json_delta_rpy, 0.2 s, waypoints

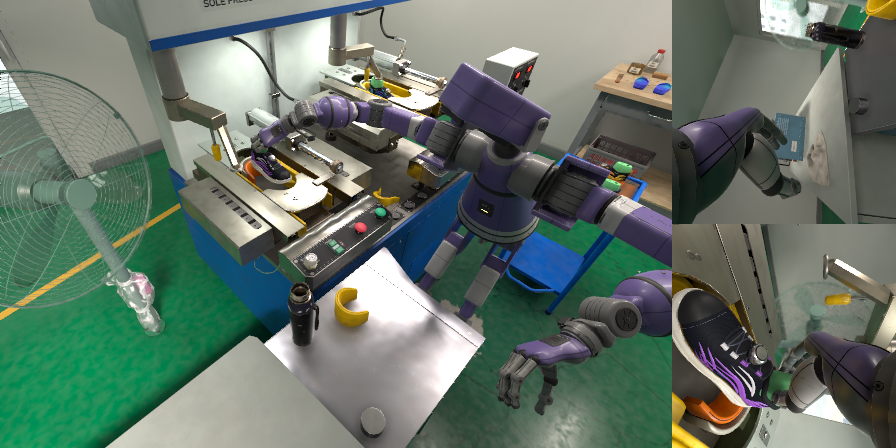R 392 -746 207, 3 -74 -68, 100 4 0, 23, tips 15 28 124, 20 67 125, 4 66 125, -13 63 121. L 606 330 251, 72 27 -64, -57 76 -32, 57, tips 15 -11 124, 21 -83 126, 4 -83 125, -12 -83 122. Camera 1021 241 887, -53 -50 -68, -71 71 3

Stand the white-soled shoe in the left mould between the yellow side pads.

{"right": {"position": {"x": -2.3, "y": -12.1, "z": -18.2}, "rotation": {"roll": 0.2, "pitch": -0.3, "yaw": 0.0}, "grip": 0.09, "thumb": {"thumb_x": 0.1, "thumb_y": 39.0, "thumb_z": -18.9}, "index": {"index_x": 0.2, "index_y": -23.6, "index_z": -9.1}, "middle": {"middle_x": 0.8, "middle_y": -12.0, "middle_z": -4.5}, "ring": {"ring_x": 0.5, "ring_y": -4.1, "ring_z": -1.3}}, "left": {"position": {"x": -0.1, "y": 0.4, "z": -0.1}, "thumb": {"thumb_x": 0.1, "thumb_y": 0.2, "thumb_z": 0.0}, "index": {"index_x": 0.0, "index_y": -0.1, "index_z": 0.0}, "middle": {"middle_x": 0.0, "middle_y": -0.7, "middle_z": 0.2}, "ring": {"ring_x": 0.0, "ring_y": -0.1, "ring_z": 0.0}}}
